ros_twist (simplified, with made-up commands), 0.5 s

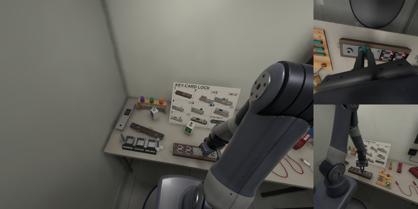R 318 -64 85, 0 -1 -100, -44 90 -1, 12. Base. Camera 19 167 768, 67 12 -73, 17 -98 0

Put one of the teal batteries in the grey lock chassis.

twist: {linear: {x: 0.009, y: 0.194, z: -0.011}, angular: {x: 0.00, y: 0.00, z: 1.87}}
gripper: {position: 0.000}
cmd_vel: {linear: {x: 0.000, y: 0.000}, angular: {z: 0.000}}
